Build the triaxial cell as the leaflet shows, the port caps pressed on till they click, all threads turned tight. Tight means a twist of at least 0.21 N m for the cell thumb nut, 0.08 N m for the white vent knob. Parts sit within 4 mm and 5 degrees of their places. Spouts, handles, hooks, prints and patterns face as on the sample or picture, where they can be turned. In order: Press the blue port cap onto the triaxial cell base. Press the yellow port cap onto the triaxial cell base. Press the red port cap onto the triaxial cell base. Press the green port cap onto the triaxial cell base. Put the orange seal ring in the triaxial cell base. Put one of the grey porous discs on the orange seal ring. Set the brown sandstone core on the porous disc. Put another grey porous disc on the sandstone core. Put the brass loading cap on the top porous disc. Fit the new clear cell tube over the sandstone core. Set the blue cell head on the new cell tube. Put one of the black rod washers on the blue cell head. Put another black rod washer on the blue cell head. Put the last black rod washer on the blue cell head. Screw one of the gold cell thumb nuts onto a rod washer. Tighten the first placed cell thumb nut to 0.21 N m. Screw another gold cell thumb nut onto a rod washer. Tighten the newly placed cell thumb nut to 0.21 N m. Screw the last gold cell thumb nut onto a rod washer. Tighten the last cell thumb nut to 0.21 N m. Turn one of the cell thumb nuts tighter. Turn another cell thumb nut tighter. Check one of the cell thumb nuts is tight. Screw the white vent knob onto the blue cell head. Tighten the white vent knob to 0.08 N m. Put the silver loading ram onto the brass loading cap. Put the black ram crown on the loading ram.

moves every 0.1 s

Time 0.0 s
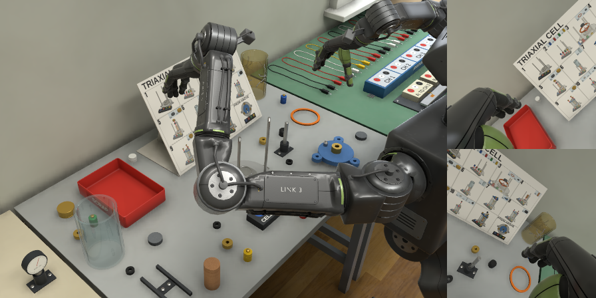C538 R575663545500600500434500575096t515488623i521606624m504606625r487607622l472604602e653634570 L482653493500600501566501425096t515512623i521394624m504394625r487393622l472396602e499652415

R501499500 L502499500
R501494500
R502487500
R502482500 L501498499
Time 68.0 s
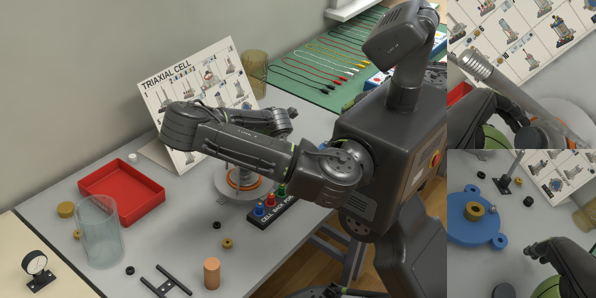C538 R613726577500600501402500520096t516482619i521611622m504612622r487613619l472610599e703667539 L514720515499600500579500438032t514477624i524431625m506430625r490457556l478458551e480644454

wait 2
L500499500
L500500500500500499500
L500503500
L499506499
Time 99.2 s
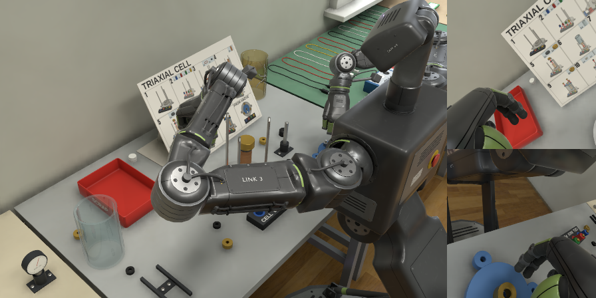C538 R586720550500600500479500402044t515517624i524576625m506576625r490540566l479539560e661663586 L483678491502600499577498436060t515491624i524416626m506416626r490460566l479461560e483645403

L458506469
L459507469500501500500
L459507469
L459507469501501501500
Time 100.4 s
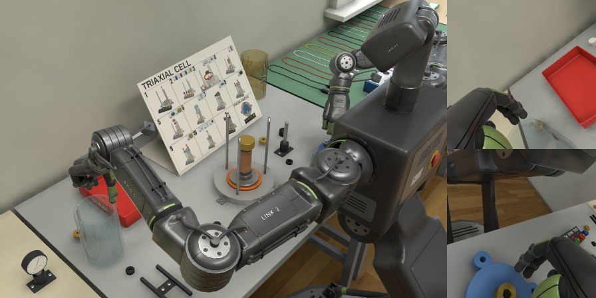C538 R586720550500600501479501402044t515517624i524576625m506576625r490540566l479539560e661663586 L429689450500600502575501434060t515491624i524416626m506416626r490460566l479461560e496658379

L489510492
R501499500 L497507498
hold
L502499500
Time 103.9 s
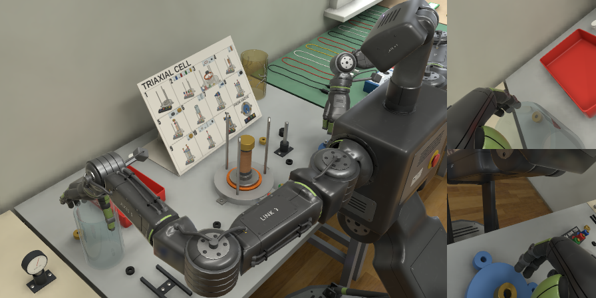C538 R587720550500600501479501402044t515517624i524576625m506576625r490540566l479539560e662663586 L426702448500600501575501434096t507515620i521396623m504394623r487393620l472389597e497659378

Lt499492503i500504502m500510501r499510502
Lt501493503i499510502m500509501r501510502
Lt504491503m500510500r501510501
Lt507484504r501510501
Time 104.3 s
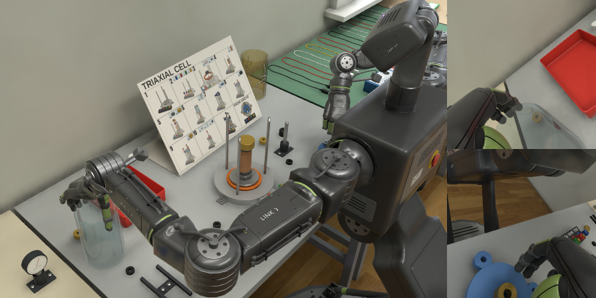C538 R587720550500600501479501402044t515517624i524576625m506576625r490540566l479539560e662663586 L426702448500600501575501434096t506513622i522400624m503401624r487405622l472389597e497659378

Lt506482504i500507501m501510500r500510500
Lt503482504r500510500
Lt499483503r500510500
Lt497483503r501510500
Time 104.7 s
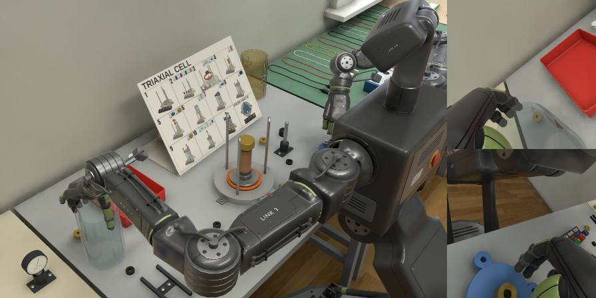C538 R587720550500600501479501402044t515517624i524576625m506576625r490540566l479539560e662663586 L426702448500600501575501434096t511512622i522400624m504402624r487409622l472389597e496659378

hold
hold
L501498499
L501495498
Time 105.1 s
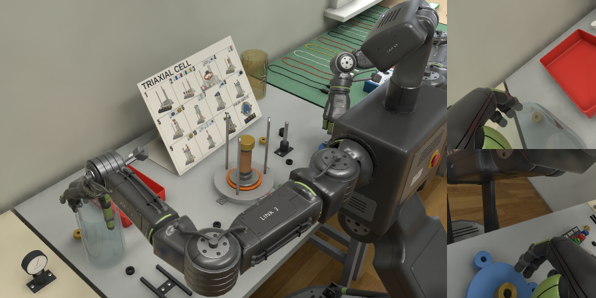C538 R587720550500600501479501402044t515517624i524576625m506576625r490540566l479539560e662663586 L426702448500600501575501434096t510512622i522400624m504402624r487410622l472389597e496659378

L501488499
L501477500
L501463501
L501451501
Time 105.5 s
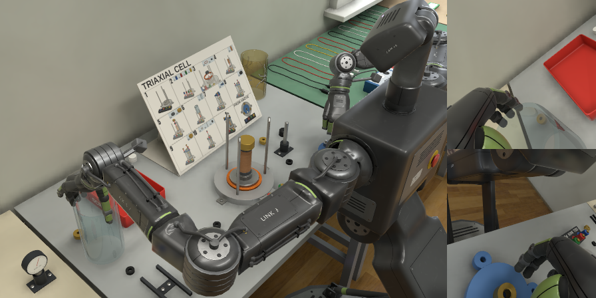C538 R587720550500600501479501402044t515517624i524576625m506576625r490540566l479539560e662663586 L426694447500600501575501434096t510512622i522401624m504402624r487410622l472389597e496659379

L501444501
Re500500501 L502442501e491487512
L502442501500499500500e491484514
Re500497501 L503442501
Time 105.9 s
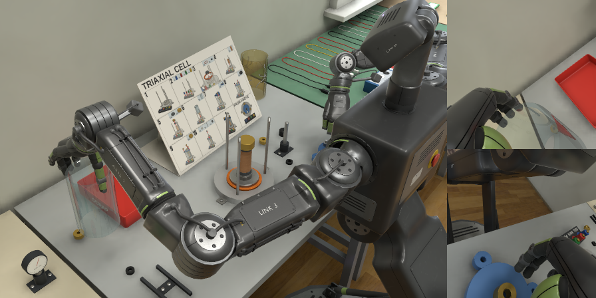C538 R587720550500600501479501402044t515517624i524576625m506576625r490540566l479539560e662664586 L426670448500600502575501434096t510512622i522401624m504402624r487410622l472389597e492654384

L511446504500499500500
L520449510500498500500
L532461516499497500500
L542473521499496501500
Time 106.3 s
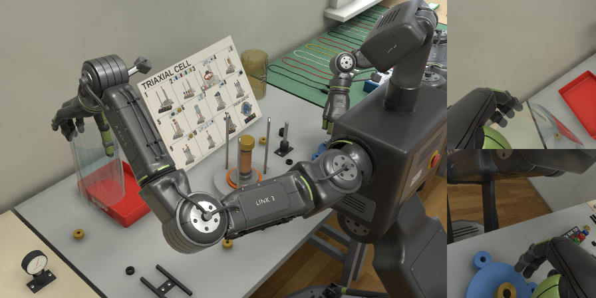C538 R587720550500600501479501402044t515517624i524576625m506576625r490540566l479539560e662663586 L434650452500600501577500436096t510512622i522401624m504402624r487410622l472389597e489647390

L548484523500495501500
L550491523500494500500
L551493523500494499500e499492504
L550494524500495499500e498487508
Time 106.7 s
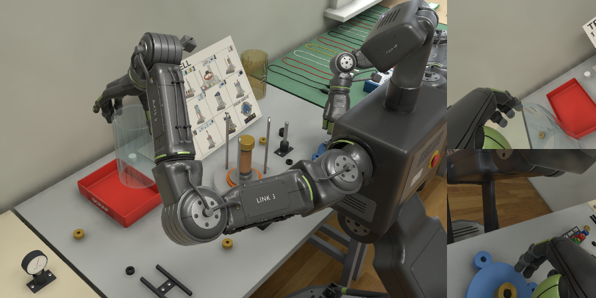C538 R587720550500600501479501402044t515517624i524576625m506576625r490540566l479539560e662663586 L455645462500600501582501443096t510512622i522401624m504402624r487410622l472389597e489644391

L550494525500495500500e496486512
L550494525500495500500e496481517
L551494525500495499500
L550494524501494499500
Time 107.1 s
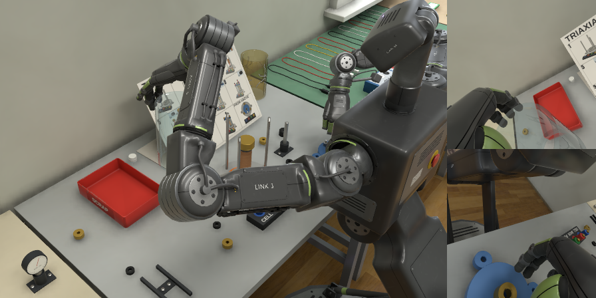C538 R587720550500600501479501402044t515517624i524576625m506576625r490540566l479539560e662663586 L477644473500600500586500449096t510512622i522401624m504402624r487410622l472389597e487636398

L550494524501494500500e502468524
L550494524500495500500e510458522
L550493523500495500500e517453523
L550494523500494499500e518456529
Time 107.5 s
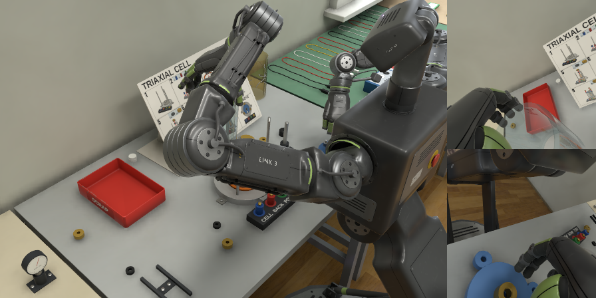C538 R587720550500600501479501402044t515517624i524576625m506576625r490540566l479539560e662663586 L498642484500600501590501457096t510512622i522401624m504402624r487410622l472389597e491620409

L550494524500494499500e518461535
L549494524500495499500e520464539
L549494524501495500500e524466540
L547494524501494500500e527469540
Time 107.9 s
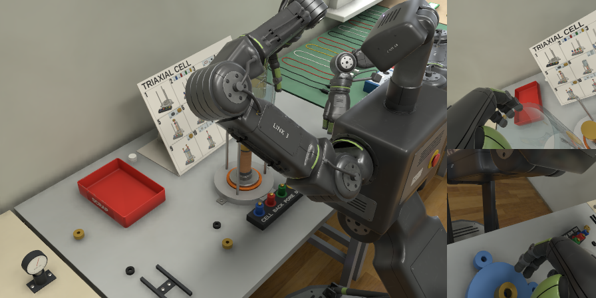C538 R587720550500600501479501402044t515517624i524576625m506576625r490540566l479539560e662662586 L520640496500600500594500465096t510512622i522401624m504402624r487410622l472389597e500603425

L538494527500493499500e528476540
L524494530500493499500
L496496527501495500500
L470498521501497500500e499500504
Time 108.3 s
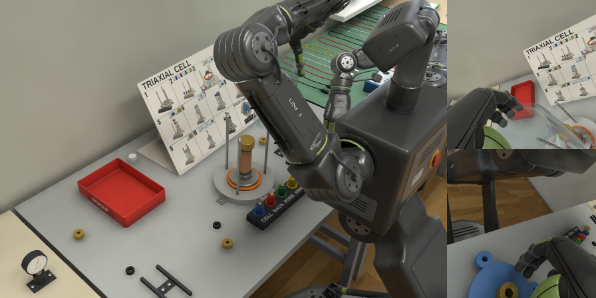C538 R587721551500600500479500402044t515517624i524576625m506576625r490540566l479539560e662663586 L530638509500600500597500474096t510513622i522401624m504402624r487410622l472389597e509596441

L459501516e494503497
L463504513e490507501
L477523509e487511504
L491542503e487512506
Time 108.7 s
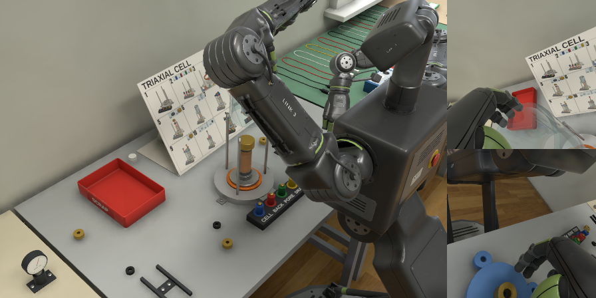C538 R587720550500600501479501402044t515517624i524576625m506576625r490540566l479539560e661662586 L515643515500600501597500475096t510512622i522401624m504402624r487410622l472389597e505599441

L499552499e487513508
L500553498e488513510
L500553498e489514514
L500552498e490515517
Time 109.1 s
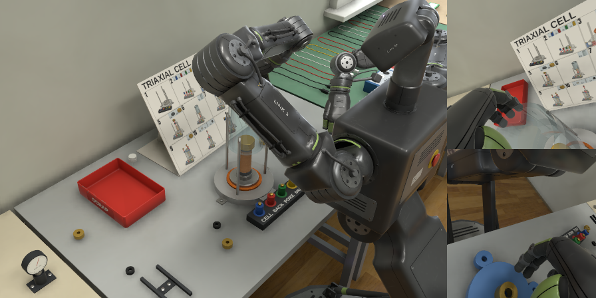C538 R587721551500600500479500402044t515517624i524576625m506576625r490540566l479539560e662662586 L515667515500600500597500476096t510512622i522401624m504402624r487410622l472389597e499605446

L500551498e487520520
R500499499 L500547498
L501535498
L501522498
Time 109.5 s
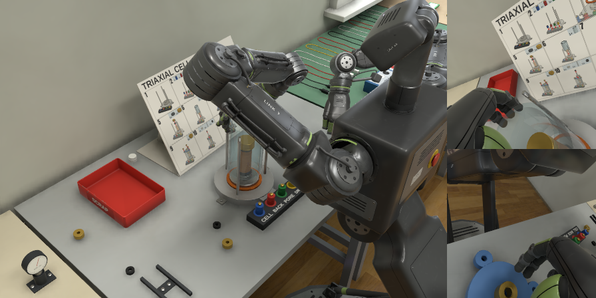C538 R587721551500600500479500402044t515517624i524576625m506576625r490540566l479539560e662662586 L514688515500600500597500476096t510512622i522401624m504402624r487410622l472389597e495613454

L500509498
L500501498
hold
hold
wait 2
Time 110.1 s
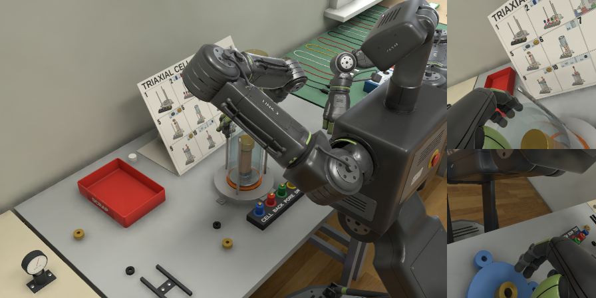C538 R587721551500600500479500402044t515517624i524576625m506576625r490540566l479539560e662662586 L514691515500600500597500476096t510512622i522401624m504402624r487410622l472389597e494614455

L499498498
L499498497
hold
hold
hold
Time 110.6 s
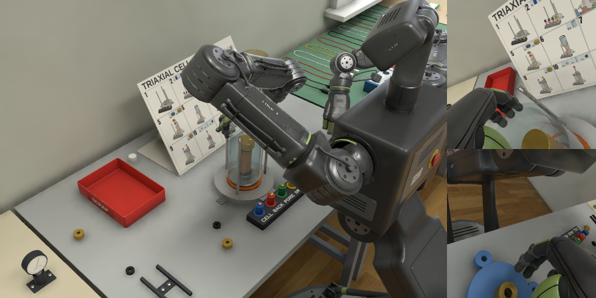C538 R587721551500600500479500402044t515517624i524576625m506576625r490540566l479539560e662662586 L514691515500600500597500476096t510512622i522401624m504402624r487410622l472389597e494614455

R500500499 L500498498
R500502499500500501500 L499499497500500499500
R500504498 L499500497
R500505498 L499501497
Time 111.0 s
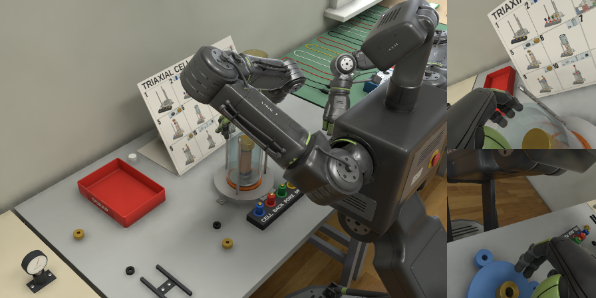C538 R587722550499600500479500402044t515517624i524576625m506576625r490540566l479539560e662663586 L514691514501600500597499476096t510512622i522401624m504402624r487410622l472389597e493615454

R500505498501500501500 L499501497
R500505499 L499501498
R500504498 L500501498
R500504498500500501500 L500501498
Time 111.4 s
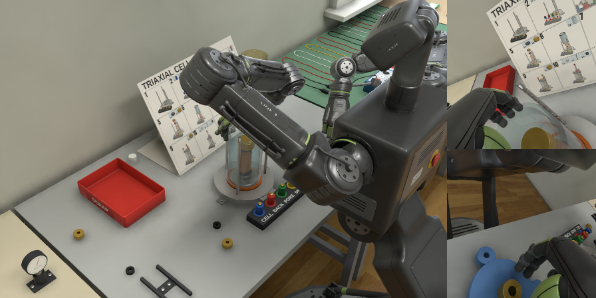C538 R587725550498600501479501402044t515517624i524576625m506576625r490540566l479539560e662663586 L514693514501600500597499476096t510512622i522401624m504402624r487410622l472389597e493615454

R500504499 L500501498
R500505499 L500501499
R499505499 L501502499
R499504499 L500502499
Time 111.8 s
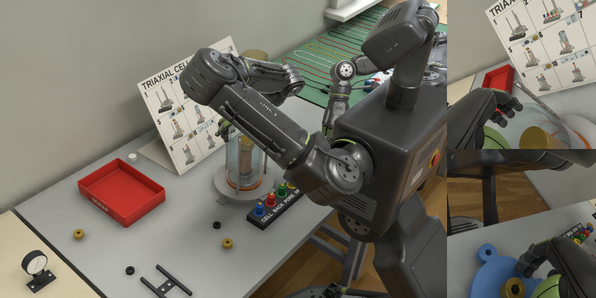C538 R586727551498600501479500402044t515517624i524576625m506576625r490540566l479539560e662664586 L514694514501600500597499476096t510512622i522401624m504402624r487410622l472389597e493616455

R500504498500501501500 L500502498
R500504498 L500502498
R500504498500500500500 L500503498
R500504499 L500504498
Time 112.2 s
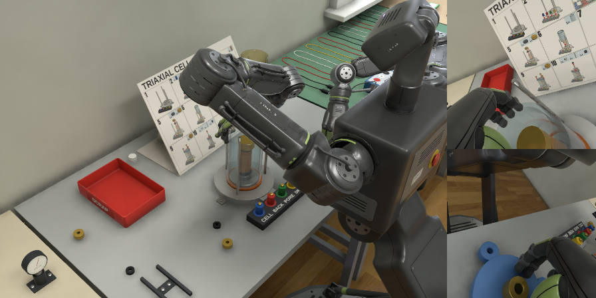C538 R586730550497600501478500402044t515517624i524576625m506576625r490540566l479539560e662665586 L514695514500600500597500476096t510512622i522401624m504402624r487410622l472389597e492617456

R500498499 L500498498
hold
hold
hold
hold
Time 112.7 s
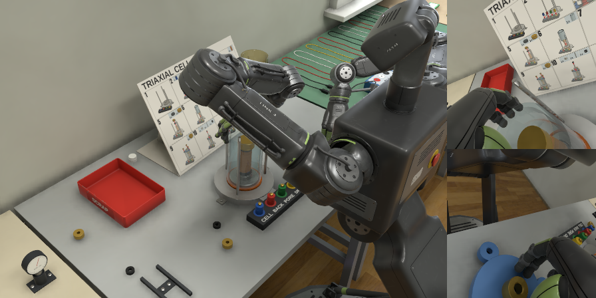C538 R586729550497600501478500402044t515517624i524576625m506576625r490540566l479539560e662665586 L514695514501600500597499476096t510512622i522401624m504402624r487410622l472389597e492617455

hold
R500497499 L499499498t499487503i499505501m500507500r501507500
R500495499 L499498498t499496501i500502500m500502500r500502500
R500500499 L500497498t500501500i500499500m500499500r500499500l500499499
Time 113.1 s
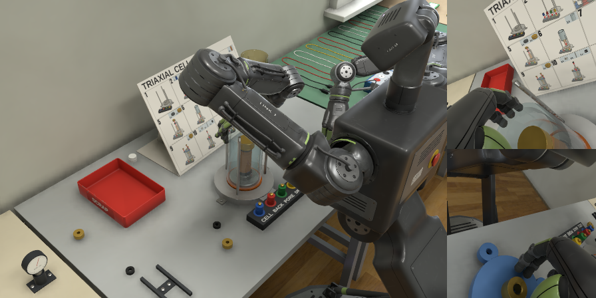C538 R586728550497600501478500402044t515517624i524576625m506576625r490540566l479539560e662664586 L514695514501600500597499476096t510514622i522401624m504402624r487410622l472389597e492617455

R500506499 L500496498501500500500t500502500i500496500m500497500r500496500l500497497
R500505499 L500491498t500504499i500495500m500495500r500495500l500495496
L500486498500501500500t502510495i499485495m500484496r500477495l498489489
L497481493500506500500t504507495i499488495r501482496l499493493
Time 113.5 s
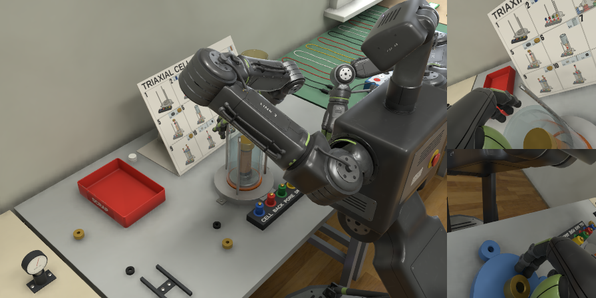C538 R586730551497600501478500402044t515517624i524576625m506576625r490540566l479539560e661665586 L513690514501600500597499474096t511521619i522390622m504391622r487395621l471380589e493615453

L492479487500512500500t503504497i499493496m500491497r501485496l500498498
L487490481500518500500t502498500l501503503
L484503477500523499500t502497501r500497499l501506507
L480513475500526499500t502498501
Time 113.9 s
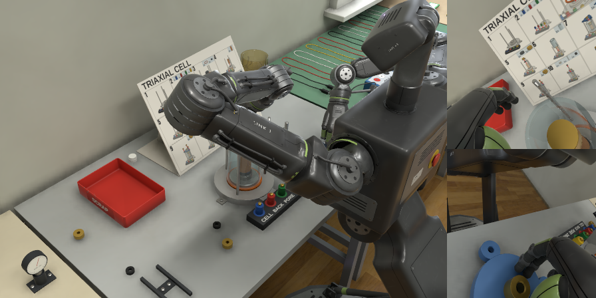C538 R586730550497600501478500402044t515517624i524576625m506576625r490540566l479539560e661665586 L508688505502600500585499447096t515520618i521386619m504386620r488386618l471383592e487619434

L477518474500527500500l500504504e486535435
L476521471500527500500t500500501l500505504e495540431
L477521469500527500500
L480522465500526500500
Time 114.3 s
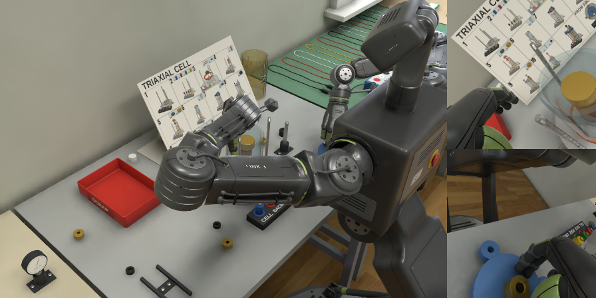C538 R586730550497600501478500402044t515517624i524576625m506576625r490540566l479539560e661665586 L498698493502600500556499417096t515521619i521386619m504386620r488386618l471389597e484637405

L484524463500525500500
L491528464500524500500
L496531467500522500500
L499535473500518500500
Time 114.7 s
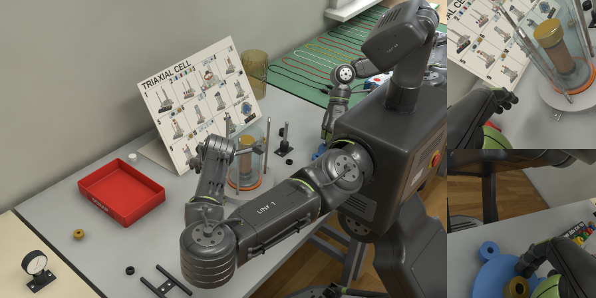C538 R586730550497600501478500402044t515517624i524576625m506576625r490540566l479539560e661665586 L494711478502600501525500403096t515520619i521386619m504386620r488386618l471389597e495657381

L502539480500513500500
L504539487500508500500
L505536493500504501500
L503527497500502501500
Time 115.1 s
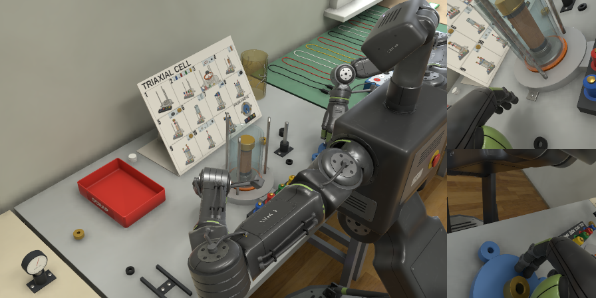C538 R586730550497600501478500402044t515517624i524576625m506576625r490540566l479539560e661665586 L496728473501600501515500401096t515520619i521386619m504386620r488386618l471389597e500662375

L501517500
L500508500
L500502500
hold
hold
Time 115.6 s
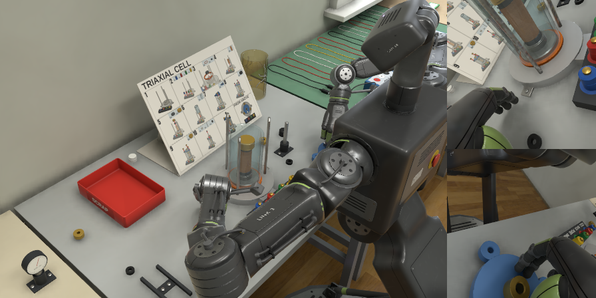C538 R586730550497600501478500402044t515517624i524576625m506576625r490540566l479539560e661665586 L496731473501600501515500401096t515520619i521386619m504386620r488386618l471389597e498662376

hold
hold
L500499501
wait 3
Li499501501m500501501
Lt500498501i498502502m500518502r500508502l501501501
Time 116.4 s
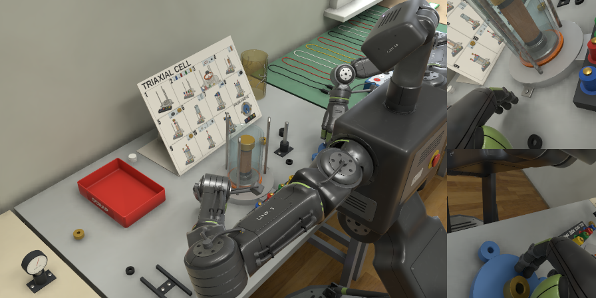C538 R586730550497600501478500402044t515517624i524576625m506576625r490540566l479539560e661665586 L496731473501600500515500401096t515520619i521386619m504386621r488386618l471389597e498662377

Lt500495502i496505503m500549491r500541499l501518508
Lt500493503i495507503m501562468r501569475l505556503
Lt500494503i496506503m502548455r502560454l507569475
Lm502522465r501532452l505549455
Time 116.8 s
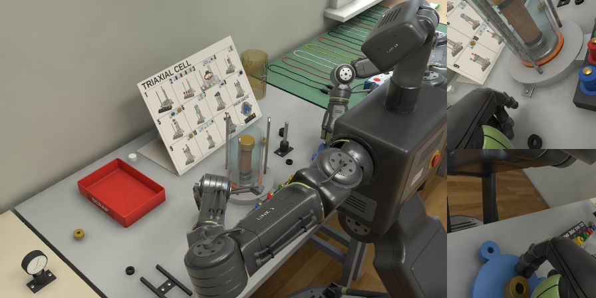C538 R586730550497600501478500402044t515517624i524576625m506576625r490540566l479539560e661665586 L496731473501600500515500401078t515514622i516393623m505450592r489453595l476444600e498662377

Ll502517461
Lm501502494l501501485
Lr501499497l501500498
Rt500501500i500499500 Lt500497501i500502501r501499498l501500497
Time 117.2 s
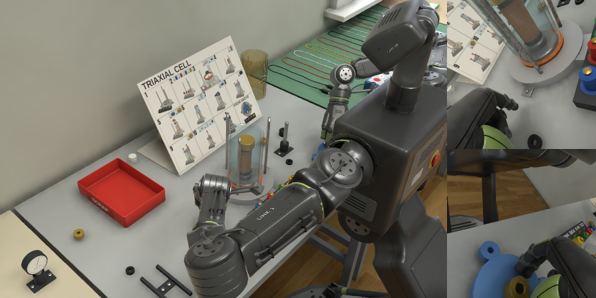C538 R586730550497600501478500402044t515517624i524576625m506576625r490540566l479539560e661665586 L496731473501600500515500401072t515512623i515394624m506457575r490460568l479461563e498662377

Rt500505500i500495500m500496500 Lt500484501i500517500l500500497
L501500501
Ri500496500m500496500 Li500513496
Rt500503500i500496500m500496500 Lt500493495i501513483
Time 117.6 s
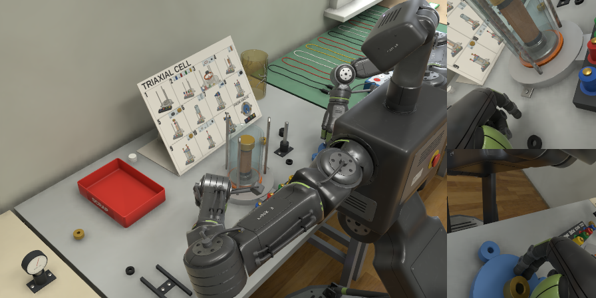C538 R586730550497600501478500402035t515521624i523571625m506572625r490540566l479539560e661665586 L496731473501600500515500401048t515497624i515412623m507457574r490459566l479461560e498661377

Rt500503500i500496500m500496500 Lt501490488i501511484
Ri500496500m500496500 Lt500489483i501510488
Rt500503500i500496500m500496500 Lt500491487i500508497
Rt500503500i500496500m500496500 Lt500490493i500505500
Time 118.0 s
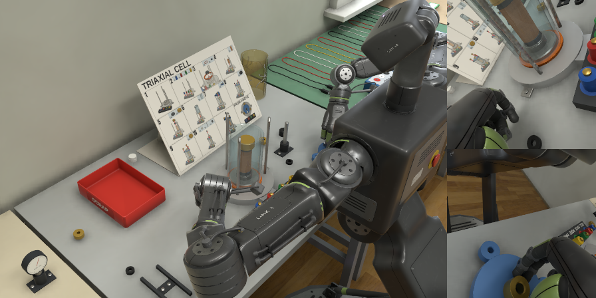C538 R586730550497600501478500402028t515524624i524567625m506568625r490540566l479539560e661665586 L496731473501600500515500401028t516484609i516426608m507457574r490459566l479461560e498661377

Rt500498500i500498500m500496500 Lt500497500i500501500
Rt500501500i500499500m500501500 Lt500496498i501505498m500500498r500500499l500500499
Rt501511498i499495499m500496499r500500498l500500499 L500500500t500498499i500501500m499500500r499500500l501500500
Rt502521495i499490497m500492497r500500497l501500497 Lt501497499
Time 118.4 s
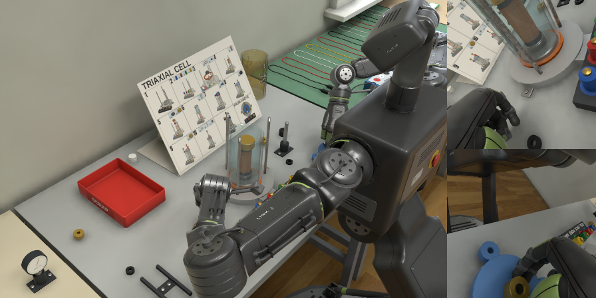C538 R586730550497600501478500402027t515524624i524566626m506566625r490540566l478539559e661665586 L496731473501600501515500401020t516479606i517431607m506457573r490460565l479461559e498661377

Rt502525492i498488496m499489495 Lt500497499i500503500m500499500l501500500
Ri498488496r500500497l501501497 Lt501493498i502508497m500500497r500500497l500500498
Rt502524493i498486496m499488496r500500497l501500498 Lt500499500i500499500m501500500r501500500l500499500
Rm500488496l500500498 Lm500500501r500500501l500500501
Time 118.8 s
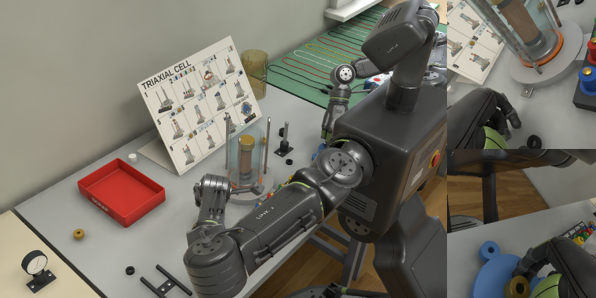C538 R586730550497600501478500402024t515526624i523565625m506565624r490540562l479540556e661665586 L496731473501600500515500401013t517473605i518435606m506457572r490460564l479461558e498661377

Rr500500497l500500498 Lt500503501m500500502r500500502l500500501
Rt502525492l500500498
R500498500
R500496500i498487496r500501497l500501498
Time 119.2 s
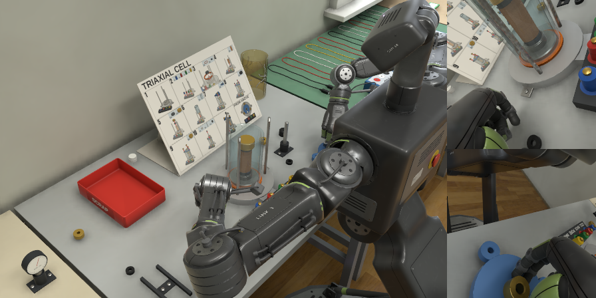C538 R586730550497600501478500402024t515526624i524565625m506565625r490540559l479540553e661665586 L496731473501600500515500401018t517476606i517429608m506457574r490460566l479461560e498661377

R500491500
R499484500500502500500
R496478499500507500500
R493473499500512500500r499501499l500501499
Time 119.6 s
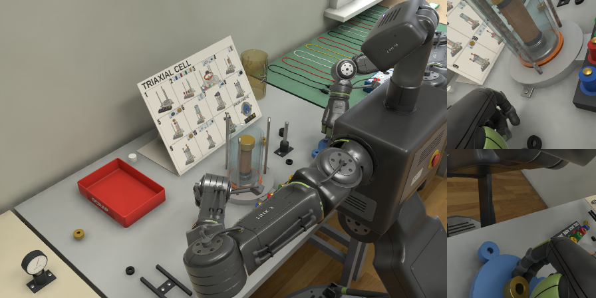C538 R586725550498600501474500403024t515526624i524565626m506565625r490541557l478541552e663664585 L496731474501600500515500401018t517476606i517429608m506457574r490460566l479461560e498661377

R492472498500516500500
R491474499501518500500
R491475499501518500500r500502499
R490476499500519500500
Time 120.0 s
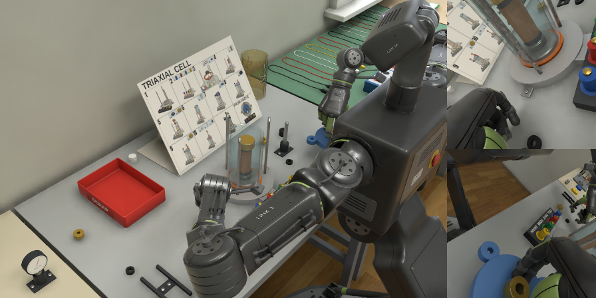C538 R582714550498600501450500413024t515526624i524565626m506565625r490542556l478542551e666661584 L496731473501600500515500401018t517476606i517429608m506457574r490460566l479461560e498661377

R490476499500519500500
R490476499500518500500
R490476499501518500500
R490475499501518500500
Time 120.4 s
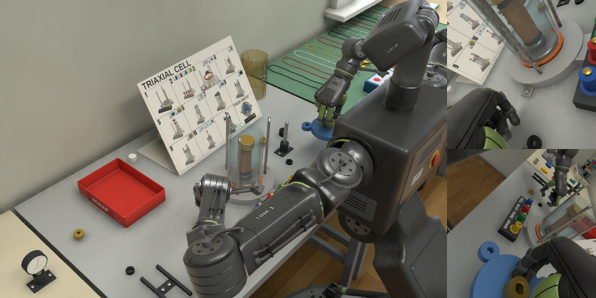C538 R578704549498600501428499430024t515526624i524565626m506565625r490543556l478542551e668659583 L496731474501600500515500401018t517476606i517429608m506457574r490460566l479461560e498661377

R490475500500519501500
R490476500500519501500
R489477501501518500500
R487477501501518500500
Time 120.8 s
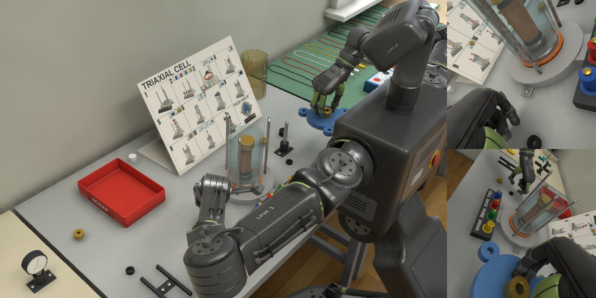C538 R573694549498600502412499452024t515526624i524565626m506565625r490543556l478542551e666657584 L496731473501600500515500401018t517476606i517429608m506457574r490460566l479461560e498661377

R486478501500519500500e486488506
R486479501500519500500
R485480501501519500500
R484481499501518500500
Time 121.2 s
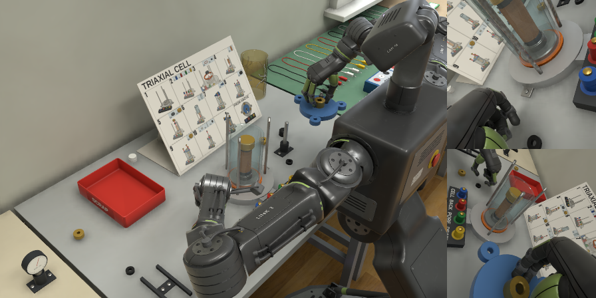C538 R567685549498600502402499478024t515526624i524565626m506565625r490543556l478542551e659652587 L496731473501600500515500401018t517476606i517429608m506457574r490460566l479461560e498661377

R484482497500518500500
R485483496500519501500
R485484493500519501500
R486484491500518500500
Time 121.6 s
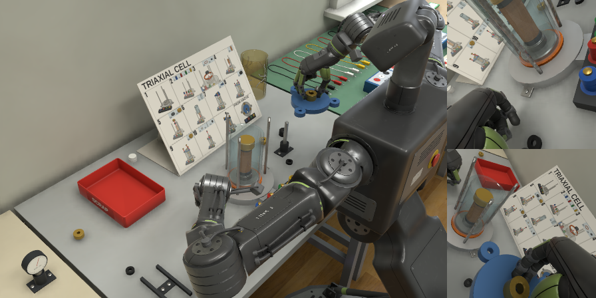C538 R560679547499600501400498506024t515526624i524565626m506565625r490543556l478542551e647646590 L496731474501600500515500401018t517476606i517429608m506457574r490460566l479461560e498661377

R488485490501518500500
R489487488501519500500e466472498
R489488487500519501500
R489488488500519501500
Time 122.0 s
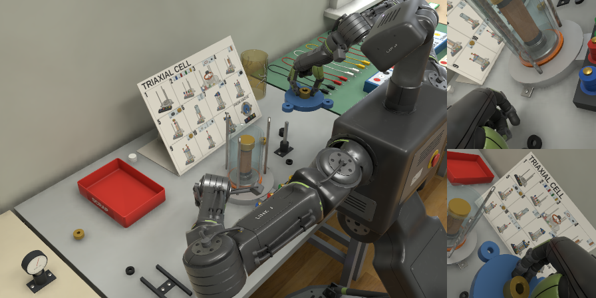C538 R555674541499600501406499533024t515526624i524565626m506565625r490543556l478542551e632635589 L496732473501600500515500401018t517476606i517429608m506457574r490460566l479461560e498661377

R489490489501518501500t503525492
R487491489501518500500
R485492489500519500500
R484492489500519501500
